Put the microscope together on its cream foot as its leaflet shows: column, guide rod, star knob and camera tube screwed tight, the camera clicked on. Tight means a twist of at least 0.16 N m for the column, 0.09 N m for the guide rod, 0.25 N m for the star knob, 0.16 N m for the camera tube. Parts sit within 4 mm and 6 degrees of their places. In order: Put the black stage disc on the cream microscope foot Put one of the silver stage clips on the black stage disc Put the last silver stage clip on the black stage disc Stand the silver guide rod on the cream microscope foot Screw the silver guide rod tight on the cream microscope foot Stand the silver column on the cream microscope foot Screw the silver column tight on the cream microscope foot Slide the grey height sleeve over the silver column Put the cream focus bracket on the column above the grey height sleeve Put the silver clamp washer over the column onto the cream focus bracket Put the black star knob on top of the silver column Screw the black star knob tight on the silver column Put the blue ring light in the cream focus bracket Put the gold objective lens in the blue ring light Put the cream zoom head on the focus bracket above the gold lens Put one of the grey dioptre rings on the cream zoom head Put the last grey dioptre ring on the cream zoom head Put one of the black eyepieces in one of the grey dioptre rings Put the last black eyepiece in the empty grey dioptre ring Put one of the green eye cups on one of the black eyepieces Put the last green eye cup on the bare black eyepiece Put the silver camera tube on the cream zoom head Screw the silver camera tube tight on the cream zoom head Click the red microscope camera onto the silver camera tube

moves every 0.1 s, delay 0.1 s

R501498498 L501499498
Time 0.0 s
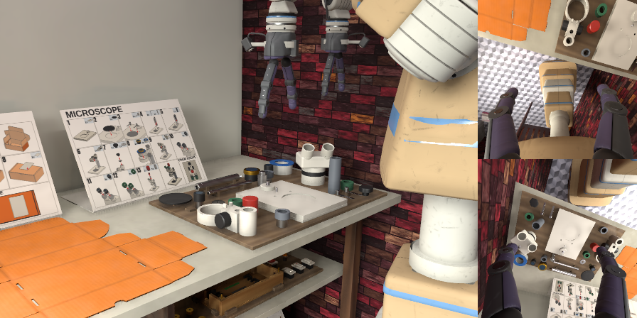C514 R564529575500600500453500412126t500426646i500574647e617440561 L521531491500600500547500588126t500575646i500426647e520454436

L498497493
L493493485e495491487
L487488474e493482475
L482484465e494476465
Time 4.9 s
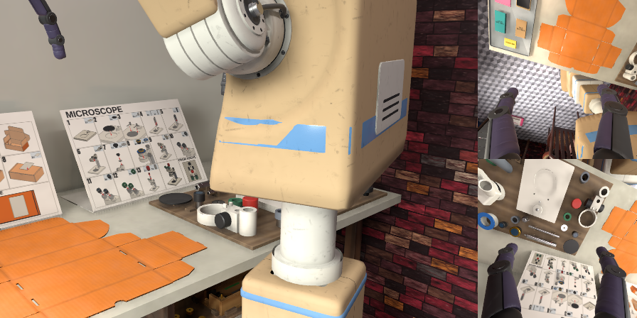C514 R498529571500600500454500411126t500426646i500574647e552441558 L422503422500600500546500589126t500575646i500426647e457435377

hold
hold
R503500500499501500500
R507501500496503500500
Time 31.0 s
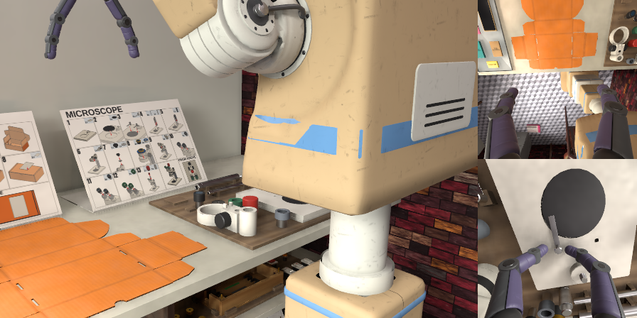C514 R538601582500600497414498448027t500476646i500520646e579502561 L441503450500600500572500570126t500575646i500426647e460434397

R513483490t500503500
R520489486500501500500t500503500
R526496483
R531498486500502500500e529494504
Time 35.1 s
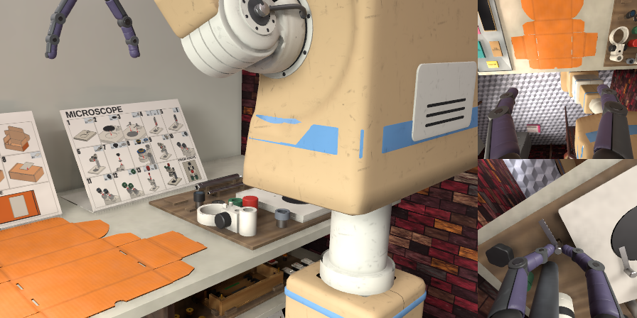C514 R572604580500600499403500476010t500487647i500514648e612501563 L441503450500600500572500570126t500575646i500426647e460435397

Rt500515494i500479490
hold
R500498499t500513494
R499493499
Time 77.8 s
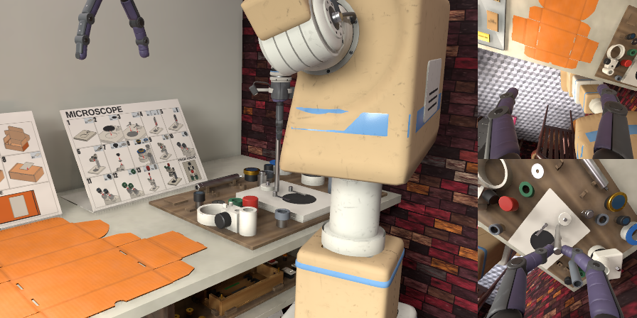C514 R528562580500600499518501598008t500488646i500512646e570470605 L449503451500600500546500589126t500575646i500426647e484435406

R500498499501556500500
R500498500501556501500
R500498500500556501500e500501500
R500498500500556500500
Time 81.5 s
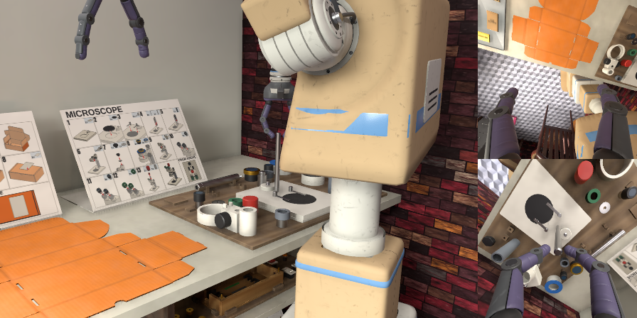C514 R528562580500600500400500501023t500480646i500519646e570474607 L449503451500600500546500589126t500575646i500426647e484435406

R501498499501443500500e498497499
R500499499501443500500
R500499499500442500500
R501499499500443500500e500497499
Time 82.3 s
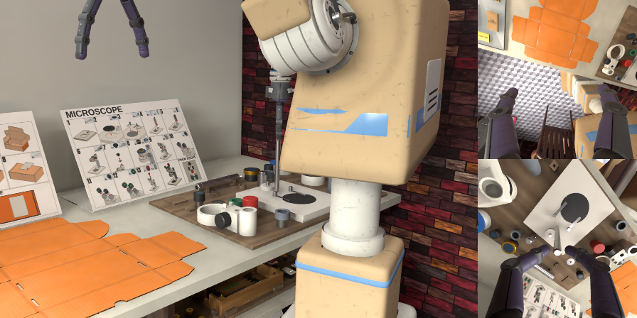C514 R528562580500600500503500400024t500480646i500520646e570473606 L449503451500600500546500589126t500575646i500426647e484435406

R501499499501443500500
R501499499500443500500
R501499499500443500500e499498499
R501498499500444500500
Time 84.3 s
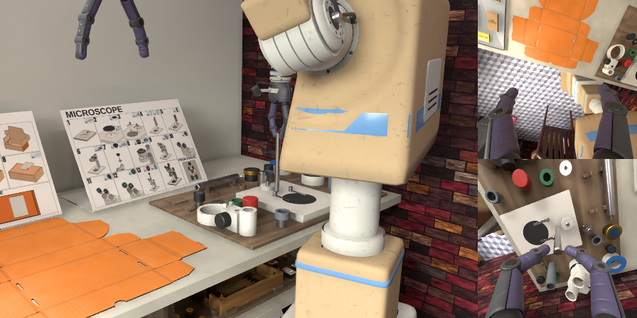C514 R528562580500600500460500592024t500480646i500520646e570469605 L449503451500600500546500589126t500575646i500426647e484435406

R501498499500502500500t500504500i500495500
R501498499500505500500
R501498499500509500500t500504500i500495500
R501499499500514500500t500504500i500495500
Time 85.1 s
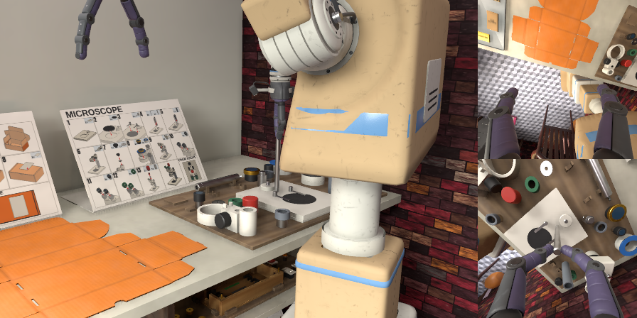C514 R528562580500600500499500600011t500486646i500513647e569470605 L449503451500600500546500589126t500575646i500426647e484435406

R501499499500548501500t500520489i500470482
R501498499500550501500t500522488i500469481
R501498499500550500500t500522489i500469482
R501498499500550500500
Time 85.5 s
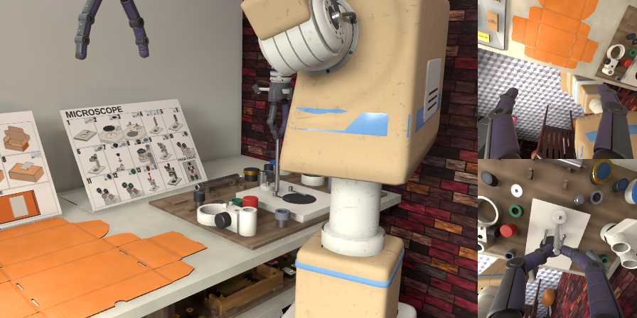C514 R528562580499600500562500579007t500487645i500511646e570470606 L449503451500600500546500589126t500575646i500426647e484435406

R501498499500545500500e498499499
R501498499500537500500
R501498500500531500500
R501498500500526500500
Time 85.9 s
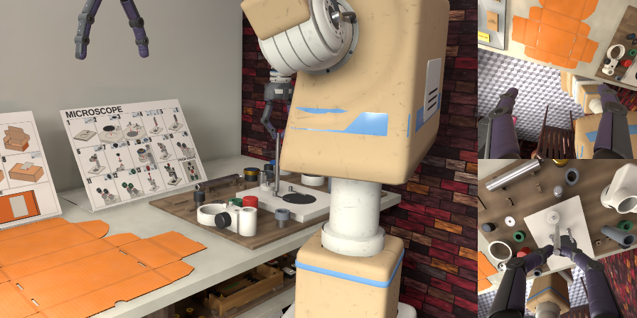C514 R528563580500600500595500530007t500487645i500511646e569471606 L449503451500600500546500589126t500575646i500426647e484435406

R501498500500522500500
R501498500500522500500
R501498500500522500500
R501498500500522500500
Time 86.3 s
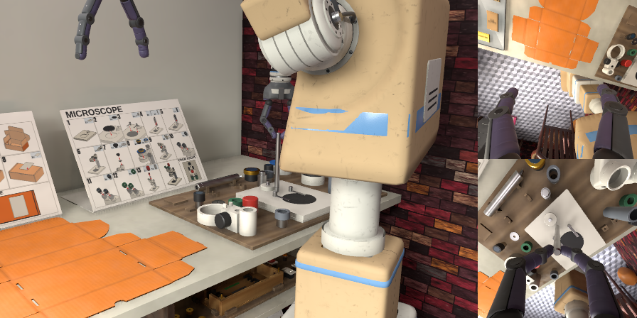C514 R528563580500600500600500498007t500487645i500511646e570472606 L449503451500600500546500589126t500575646i500426647e484435406

R501498500500522500500
R501498500500522500500e499496498
R501498500501522500500
R502498500501522500500
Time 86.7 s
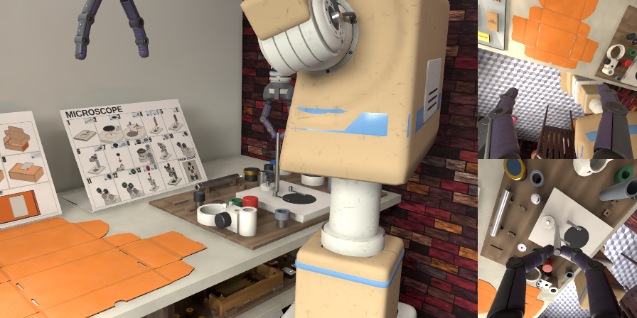C514 R528563580500600500595500468007t500488645i500511646e570472606 L449503451500600500546500589126t500575646i500426647e484435406

R502498500500522500500
R502498500500522500500
R502498500500522500500
R502498500500522500500
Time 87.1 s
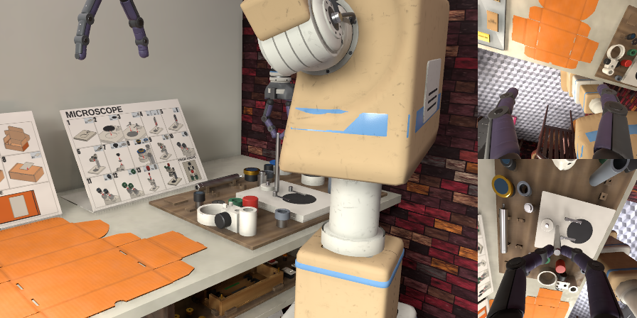C514 R528563580500600500580500440007t500487645i500511646e570472606 L449503451500600500546500589126t500575646i500426647e485435406

R502498500500522500500
R502498500500522500500
R502498500500522500500
R502498500500522500500
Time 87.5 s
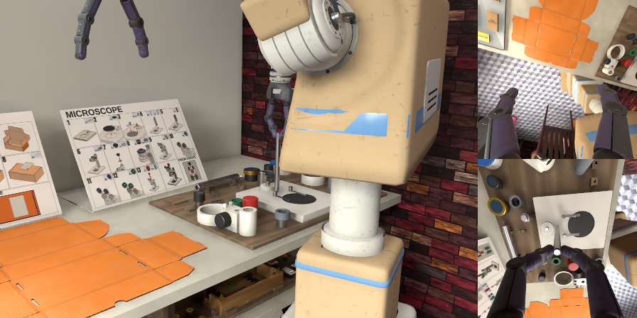C514 R528563580500600500558500419007t500487645i500511646e570472606 L449503451500600500546500589126t500575646i500426647e485435406

R502498500500523500500
R502498500500522500500
R502498500500522500500e498497498
R502498500500521500500
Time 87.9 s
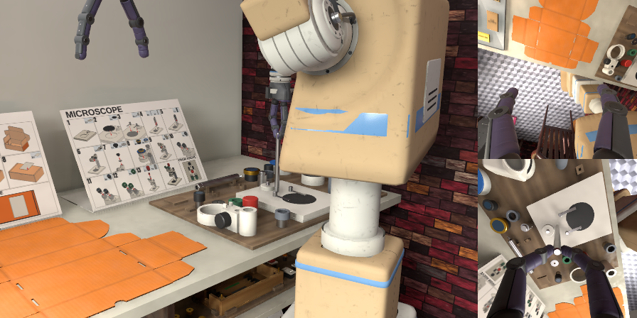C514 R527563580499600500531500405007t500488645i500511646e570473607 L449503451500600500546500589126t500575646i500426647e485435406

R502497499500517500500
R502498499500512500500
R502498499500509500500
R502498499500508500500
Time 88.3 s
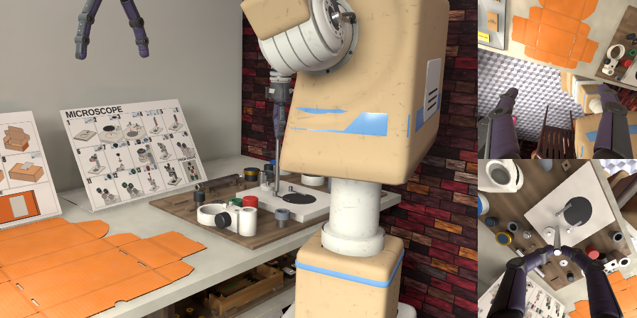C514 R528563580499600500510500400007t500488645i500512646e570472606 L449503451500600500546500589126t500575646i500426647e484435406

R501498499500508500500
R501498499500508500500
R501498499500508500500
R501498499500507500500
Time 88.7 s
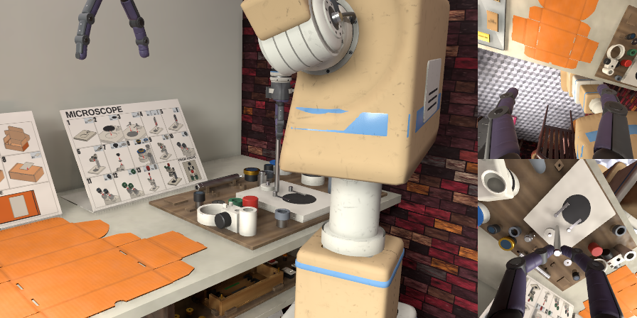C514 R528563580500600500499500400007t500488645i500511646e570473606 L449503451500600500546500589126t500575646i500426647e484435406

R500498499500507500500
R500498499500508500500
R500498499500508500500
R500498499500509500500
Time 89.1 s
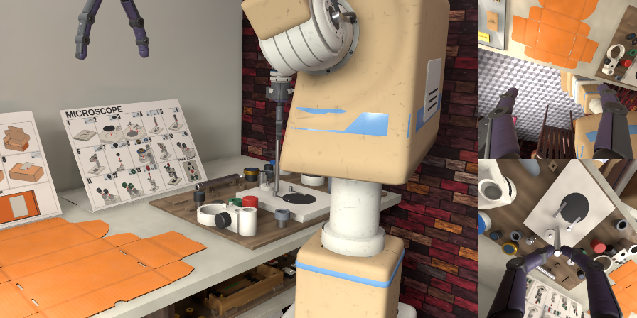C514 R528563580500600500489500401007t500488645i500511646e570473606 L449503451500600500546500589126t500575646i500426647e484435406

R500498499500514500500
R500498499500518500500
R499498500501516501500
R498498500501511501500
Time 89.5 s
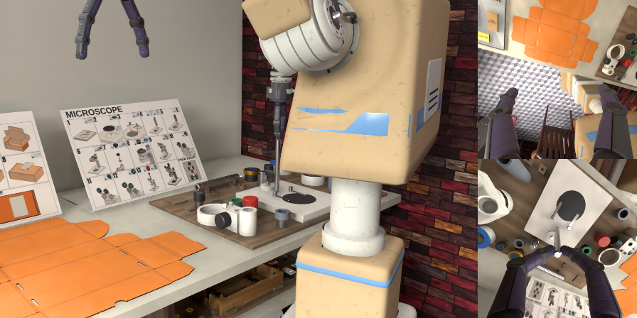C514 R529563580500600499470500404006t500489645i500511646e570473607 L449503451500600500546500589126t500575646i500426647e484435406

R498497500500509501500
R498498500500508500500
R499498500500508500500
R499497500501508501500
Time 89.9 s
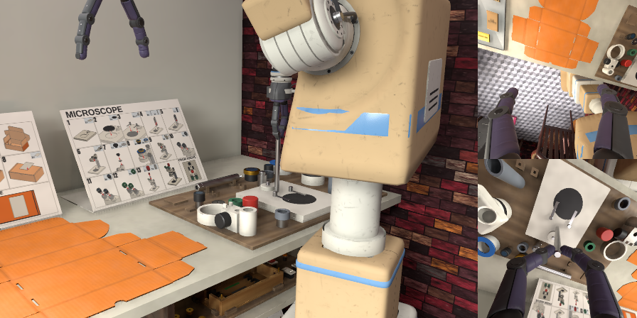C514 R528563580500600500459500409006t500489645i500512646e570474607 L449503451500600500546500589126t500575646i500426647e484435407

R499498500500513501500
R498498500500519501500e500496499
R498498501500522500500
R498497501501523500500
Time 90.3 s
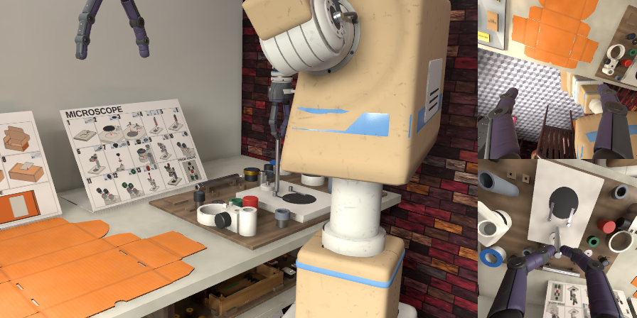C514 R529563579500600499441500419005t500489645i500511646e570473607 L449503451500600500546500589126t500575646i500426647e484435407

R497497502501523501500
R497498502501523501500
R497498503501523501500
R498498503501521501500
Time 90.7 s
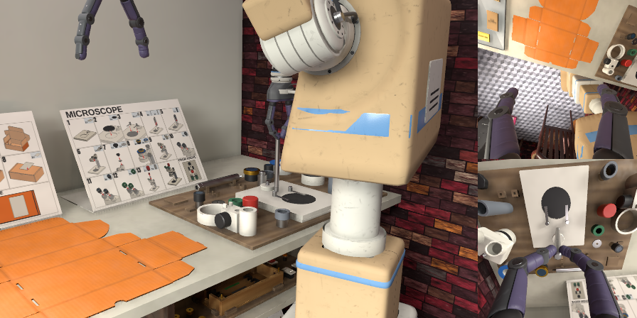C514 R529563579501600499419500441002t500491644i500510645e569473607 L449503450500600500546500589126t500575646i500426647e484435407

R498497504501514501500
hold
hold
R500497504501508501500
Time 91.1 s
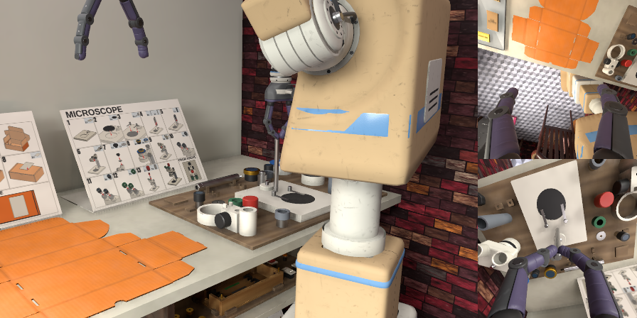C514 R528563579500600500411500454000t500492644i500508645e569474607 L449503450500600500546500589126t500575646i500426647e484435407

R500497504501516501500
R500497504501520501500
R500497504500519500500i500472483
R500498503500519500500t500515492
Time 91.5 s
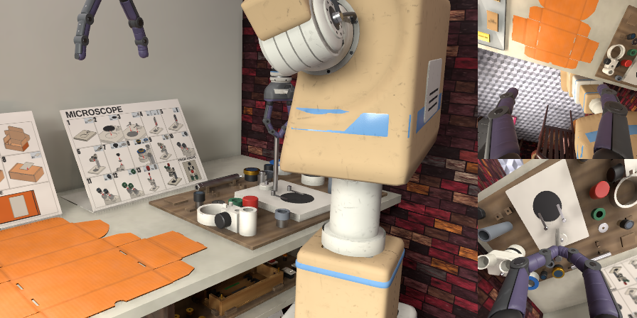C514 R528562579500600500404500474000t500495642i500505644e569474607 L449503450500600500546500589126t500575646i500426647e484435407

R501498503501520500500
R501498503501520500500t500492504i500500503e500497499
R501498503501520500500
R502499504501520500500i500498502
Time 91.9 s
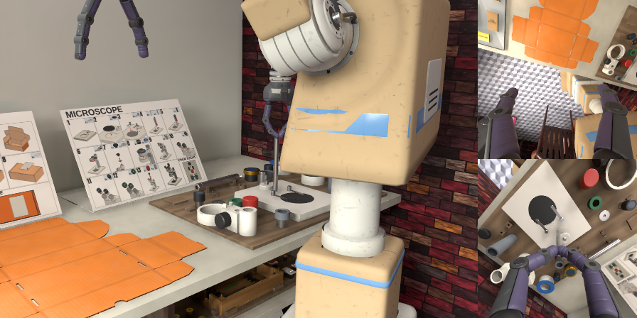C514 R528562579500600499400500500000t500491645i500505646e569474607 L449503450500600500546500589126t500575646i500426647e484435406

R502500504501520500500t500509497i500489495
R503500504500519500500t500519491i500477486
R503500504500513500500t500524487i500469478
R504500504i500470479
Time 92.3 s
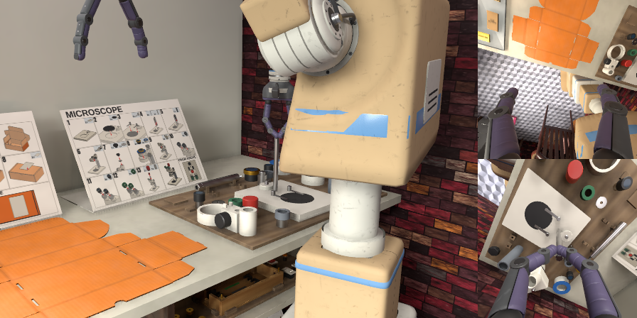C514 R527562579500600499403500526000t500493645i500503646e569474607 L449503450500600500546500589126t500575646i500426647e485435407

hold
R502499500500500500500
hold
hold
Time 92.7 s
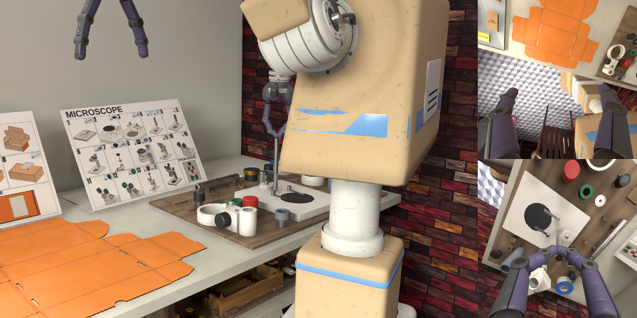C514 R527562578500600499404500528000t500493645i500503646e569474607 L449503450500600500546500589126t500575646i500426647e485435406

hold
R502499501
R501499499500500500500
hold
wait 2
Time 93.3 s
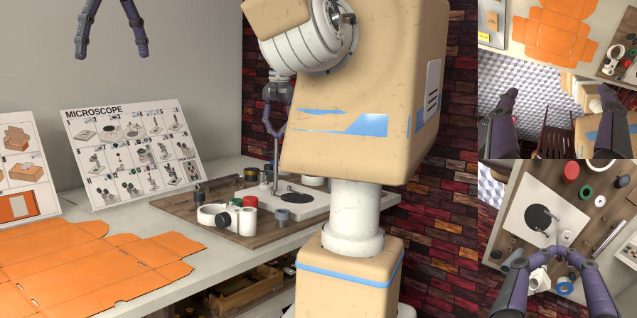C514 R527562578499600499404500528000t500493645i500503646e569474607 L449503451500600500546500589126t500575646i500426647e485435406

hold
Rt500517490i500474482
R502498501t500505496i500490492
R502498502t500490501i500511500
Rt500485502i500518502
Ri500518502
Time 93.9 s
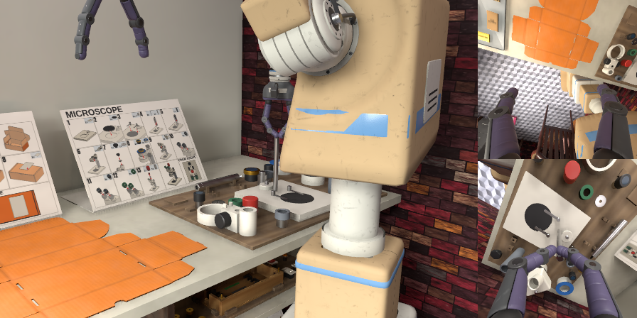C514 R527562578500600498404500528001t500488645i500506644e569474607 L449503450500600500546500589126t500575646i500426647e485435406

Ri500518503
Ri500509501
Rt500499500i500502500
Ri500498500
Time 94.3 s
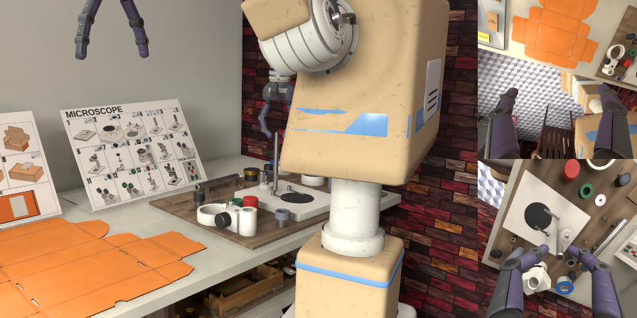C514 R527562579500600499404500528030t500478646i500524647e570474607 L449503451500600500546500589126t500575646i500426647e485435406

hold
R501498499e498494497
Re498494497
hold
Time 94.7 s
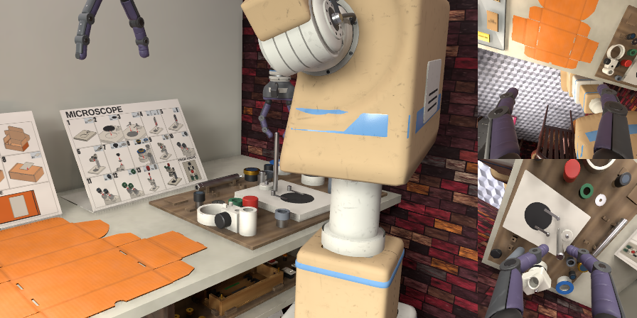C514 R527562579500600499404500528028t500478646i500522647e570473607 L449503451500600500546500589126t500575646i500426647e485435406

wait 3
R500499502t500503499i500496499
R499500505t500507498i500490497
R499501506t500503499i500496499
R500501505501498500500t500506499i500492498
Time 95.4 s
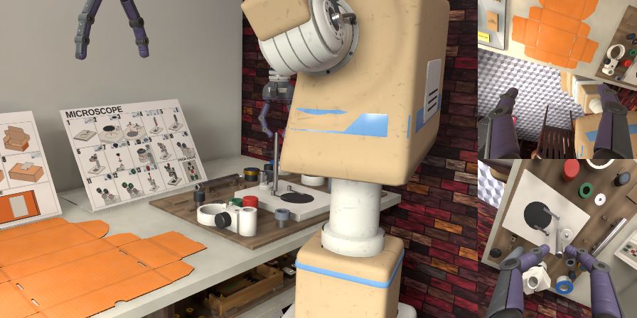C514 R527562580500600499404500528021t500481645i500518646e570473606 L449503451500600500546500589126t500575646i500426647e485435406

R500500502501488500500t500497501i500504501
R501499500500476500500t500497501
R501498499500465501500i500505502
R501498499500460501500
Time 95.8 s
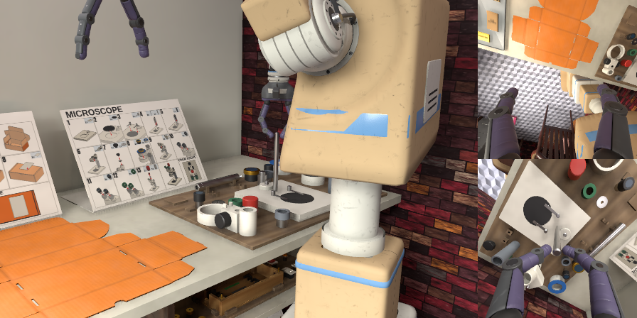C514 R527563582500600499401500512019t500481646i500517646e570473607 L449503451500600500546500589126t500575646i500426647e485435406

R501499499501458500500
R500499499501458500500
R500499499500462500500e498495498
R501498499500469500500
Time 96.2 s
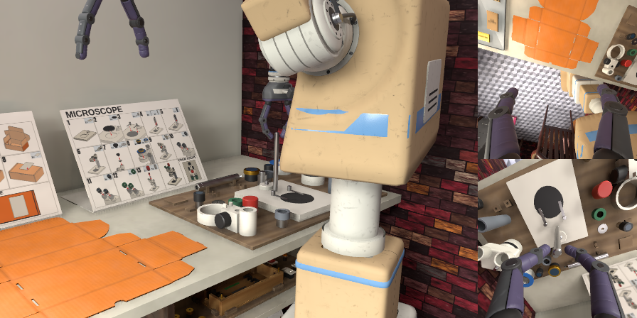C514 R527563582500600499410499456023t500480646i500520647e570474607 L449503451500600500546500589126t500575646i500426647e485435406

R501498499500490500500
R501499499500509500500
R501499499500520500500
R501499499500521500500
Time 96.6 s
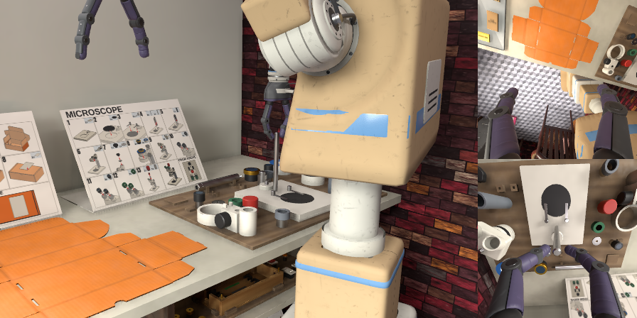C514 R527563582500600499421499439023t500480646i500520647e570473606 L449503451500600500546500589126t500575646i500426647e485435406

R501498499500514500500
hold
hold
hold
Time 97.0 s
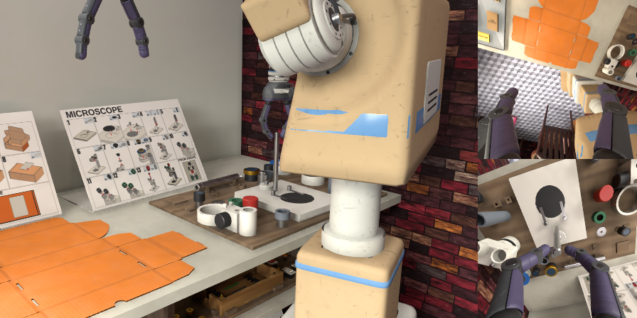C514 R527562582500600499410499457023t500480646i500520647e570473607 L449503451500600500546500589126t500575646i500426647e485435406

Rt500504501i500494500
hold
Rt500505500i500494500
Rt500506500i500494500
Rt500506500i500494500
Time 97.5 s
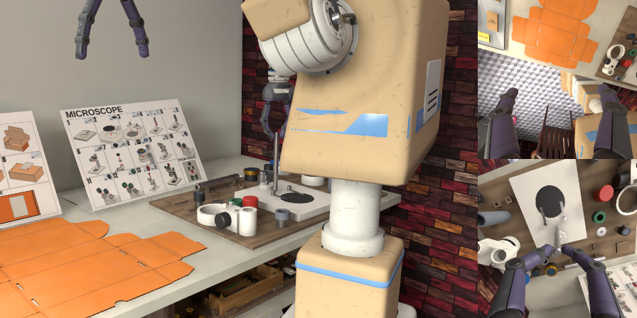C514 R527562582500600499410499457013t500484647i500514647e570473607 L449503451500600500546500589126t500575646i500426647e485435406

Rt500505498i500492497
Rt500513493i500480489
Rt500521488i500469481
Rt500523487i500467479
